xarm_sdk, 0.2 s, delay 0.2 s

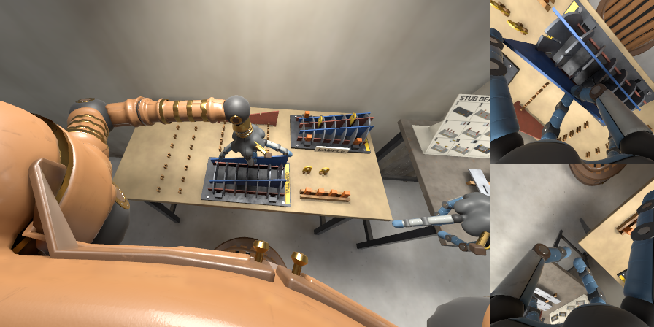R 378 -517 247, 0 0 -100, 97 23 0, 14, tips 0 -17 179, 144 0 159, 0 17 179, -143 0 160. L 500 103 155, 6 -21 -98, -98 -22 -1, 0, tips 0 9 178, 143 0 160, 0 -8 178, -142 0 161. Base. Head 17 62. Camera 97 17 867, 45 14 -88, 29 -96 0
right.set_servo_cartesian([378.1, -516.8, 246.7, 179.9, -0.2, 103.6])
right.set_gripper_position(62)
right.move_thumb(0.0, -17.2, 178.7)
right.move_index(144.3, -0.2, 159.2)
right.move_middle(-0.2, 16.8, 178.8)
right.move_ring(-142.9, -0.1, 160.4)
left.set_servo_cartesian([500.4, 102.9, 154.9, -179.3, -12.8, -77.7])
left.set_gripper_position(0)
left.move_thumb(0.0, 9.3, 177.8)
left.move_index(142.8, -0.2, 159.8)
left.move_middle(-0.1, -8.4, 178.0)
left.move_ring(-141.5, 0.0, 160.9)
base.move(0.0, 0.0, 0.0)
head.move(17.0, 61.6)

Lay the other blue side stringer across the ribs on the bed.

right.set_servo_cartesian([377.9, -516.8, 246.8, 179.9, -0.1, 103.6])
right.set_gripper_position(65)
right.move_thumb(0.0, -17.9, 179.0)
right.move_index(146.9, 0.3, 156.5)
right.move_middle(-0.2, 17.3, 179.3)
right.move_ring(-146.9, 0.0, 156.4)
left.set_servo_cartesian([500.0, 103.1, 123.6, -179.2, -12.9, -77.8])
left.set_gripper_position(1)
left.move_thumb(0.0, -17.5, 157.5)
left.move_index(135.2, 0.0, 165.6)
left.move_middle(0.1, 29.3, 145.3)
left.move_ring(-135.1, 0.0, 165.8)
